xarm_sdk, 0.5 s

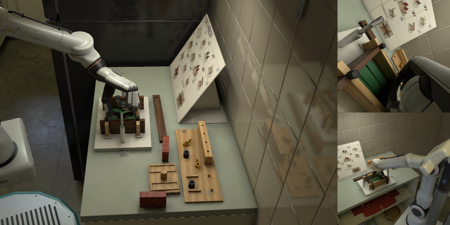R 514 -130 76, -16 -46 -87, 94 -33 0, 0, tips 24 52 155, 26 77 157, 9 62 105, -14 57 94, -30 56 84. Base. Camera 204 -1141 950, 34 70 -62, 91 -41 3
arm.set_servo_cartesian([513.9, -130.3, 75.9, -179.8, 29.1, 70.8])
arm.set_gripper_position(0)
arm.move_thumb(24.4, 51.6, 155.0)
arm.move_index(26.1, 76.6, 157.3)
arm.move_middle(9.2, 61.8, 105.0)
arm.move_ring(-14.1, 57.2, 93.7)
arm.move_little(-30.2, 55.7, 84.4)
base.move(0.0, 0.0, 0.0)

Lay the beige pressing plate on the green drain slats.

arm.set_servo_cartesian([514.5, -130.7, 111.3, -179.8, 29.1, 70.8])
arm.set_gripper_position(3)
arm.move_thumb(24.4, 57.6, 153.0)
arm.move_index(27.0, 71.7, 155.5)
arm.move_middle(9.1, 62.0, 105.3)
arm.move_ring(-14.3, 57.3, 94.0)
arm.move_little(-29.8, 55.7, 84.3)
